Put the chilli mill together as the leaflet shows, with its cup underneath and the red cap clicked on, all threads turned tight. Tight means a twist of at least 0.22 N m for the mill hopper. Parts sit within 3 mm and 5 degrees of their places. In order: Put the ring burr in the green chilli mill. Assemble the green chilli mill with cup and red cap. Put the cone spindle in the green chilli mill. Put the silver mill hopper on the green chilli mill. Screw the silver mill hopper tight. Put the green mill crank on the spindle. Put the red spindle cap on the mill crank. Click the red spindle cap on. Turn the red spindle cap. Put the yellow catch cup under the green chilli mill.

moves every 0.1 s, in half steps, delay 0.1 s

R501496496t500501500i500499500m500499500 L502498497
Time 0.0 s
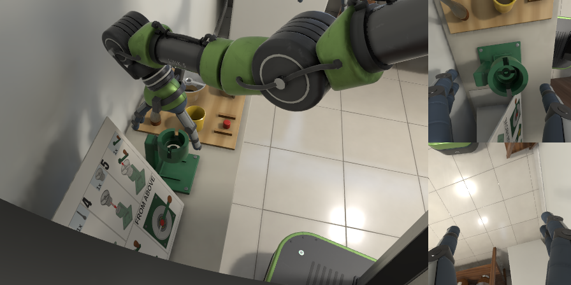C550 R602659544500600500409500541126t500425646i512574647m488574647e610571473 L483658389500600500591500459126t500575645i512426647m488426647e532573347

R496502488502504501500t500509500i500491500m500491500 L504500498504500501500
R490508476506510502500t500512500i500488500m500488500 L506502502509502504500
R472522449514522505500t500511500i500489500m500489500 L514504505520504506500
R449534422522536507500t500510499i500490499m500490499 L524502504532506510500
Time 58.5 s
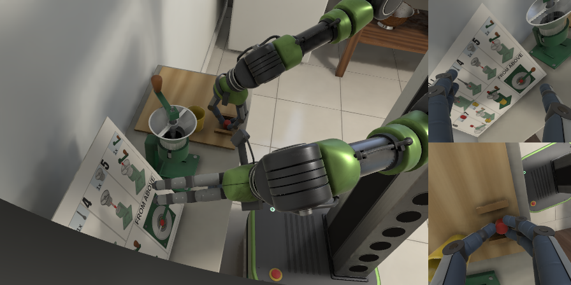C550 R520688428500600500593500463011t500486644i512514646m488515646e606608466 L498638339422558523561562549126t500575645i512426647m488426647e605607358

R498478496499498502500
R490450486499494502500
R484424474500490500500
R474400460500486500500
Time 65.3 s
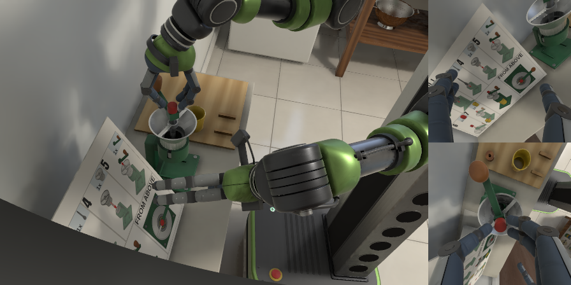C550 R486634389500600500597500523020t500481645i512517647m488518647e571600441 L498638339422558523561562549126t500575645i512426647m488426647e605607359

Rt500505500i500495500m500495500
R503502502t500500501i500495500m500499500
R502500501500502500500t500499500i500495500
R502500501500510500500t500502499i500499499m500498499
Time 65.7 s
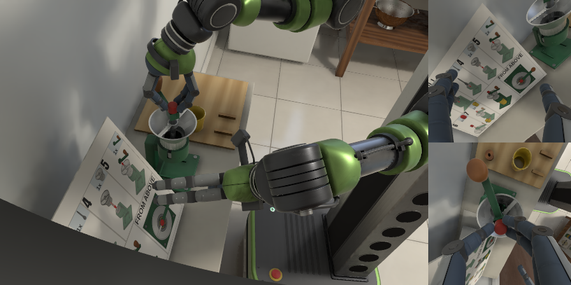C550 R486635389500600500597500523014t500483646i512512647m488516647e571601442 L498638339422558523561562549126t500575645i512426647m488426647e605607359

R502500501500538500500t500509497i500496498m500493498
R502500501500566500500t500515494i500492496m500489496
R502498501500586500500t500518492i500489495m500486495
R502498501502592501500t500516493
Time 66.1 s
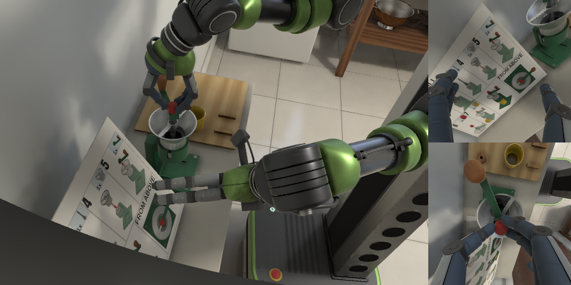C550 R486635389501600500600499500011t500485645i512511646m488515647e571600440 L498638339422558523561562549126t500575645i512426647m488426647e605607359

R502492501501584503500
R502486501501566503500
R501486503499542502500
R502488501500520500500
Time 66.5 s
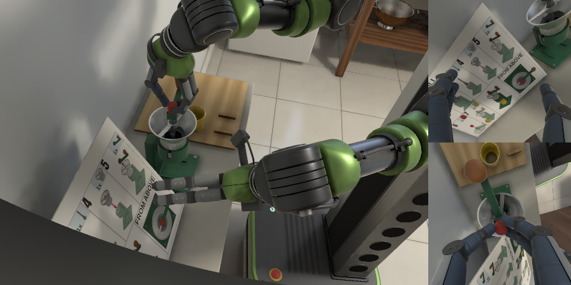C550 R486635389500600500590500457010t500486645i512511646m488515647e568598436 L498638339422558523561562549126t500575645i512426647m488426647e605607359

R502494501
hold
hold
R502500501
R502504501
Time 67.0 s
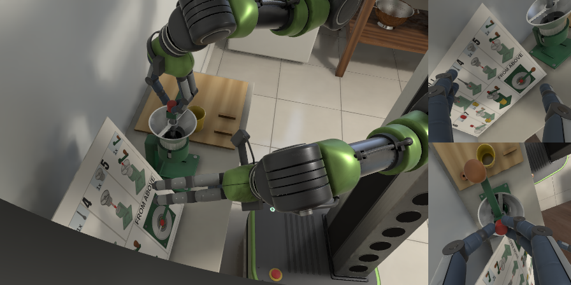C550 R486634389500600500588500452010t500486645i512511646m488515647e567597434 L498638339422558523561562549126t500575645i512426647m488426647e605607359

R503508502
R503508502t500511496i500492497m500489496
Rt500504499i500497499m500496499
Rt500499500i500501500m500501500
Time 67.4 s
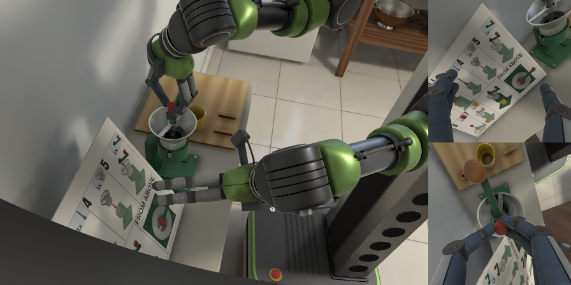C550 R486635389500600500588500452010t500486645i512511646m488515647e567597435 L498638339422558523561562549126t500575645i512426647m488426647e605607359

Rt500498500i500502500m500502500
Rt500497500i500503500m500503500
Rt500497500i500504500m500504500
R501500503
Ri500503500
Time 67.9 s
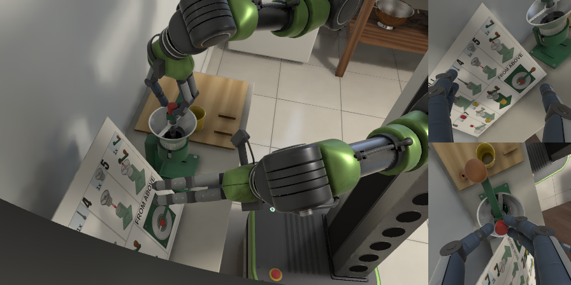C550 R486635389500600500588500452018t500482645i512515646m488519647e567597435 L498638339422558523561562549126t500575645i512426647m488426647e605607359

hold
Ri500500499
R503498502t500497500i500505500m500503500
R503492502t500488500i500513501m500511500
R505484503502498501500t500480500i500522501m500518500
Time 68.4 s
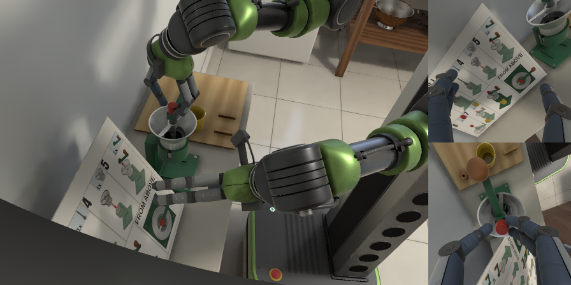C550 R486635389500600500588500452024t500479645i512519646m488522647e567597435 L498638339422558523561562549126t500575645i512426647m488426647e605607359

R511478505508494503500t500475500i500526500m500523499
R516476508515488503500
R527486514523480506500
R535496516530474506500
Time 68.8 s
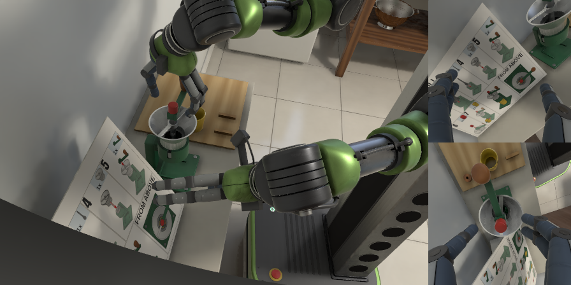C550 R487632390499600505590503456073t500454646i512544647m488544646e567597434 L498638339422558523561562549126t500575645i512426647m488426647e605607359

R540504520533468508500m500502500
R540506520536468508500
R541510521536466508500
R541514521536466508500
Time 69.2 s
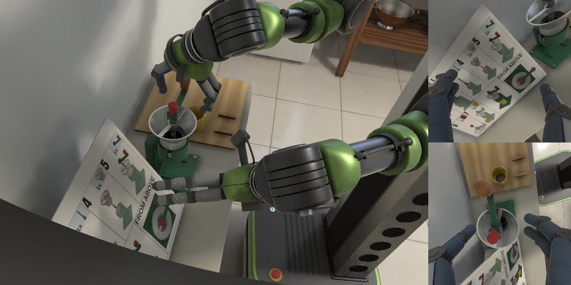C550 R493633393492597523595514474077t500452645i512547646m488547646e573599435 L498638339422558523561562549126t500575645i512426647m488426647e605607359

R546520522536466508500
R546522522538466509500
R547524523538468509500
R548526525538468509500
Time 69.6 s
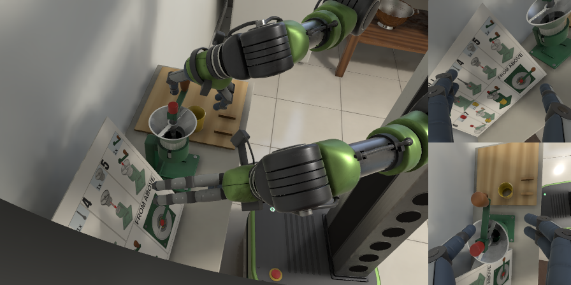C550 R500636397482590540598521497077t500452645i512547646m488547646e581603439 L498638339422558523561562549126t500575645i512426647m488426647e605607359

R548526525536466508500
R548526525536466508500
R549526524536466508500
R548528525535468509500
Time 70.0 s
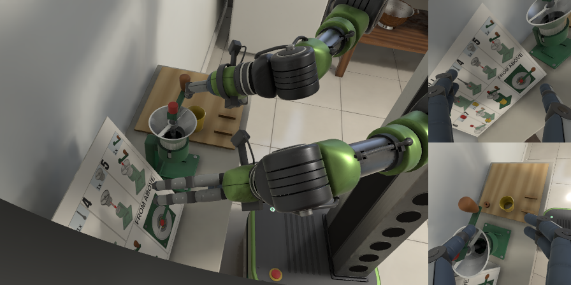C550 R507640401469579553595524520077t500452645i512547646m488547646e589605445 L498638339422558523561562549126t500575645i512426647m488426647e605607358

R546532524535468509500
R542538526536466508500
R532552527536466508500
R520568531538466509500
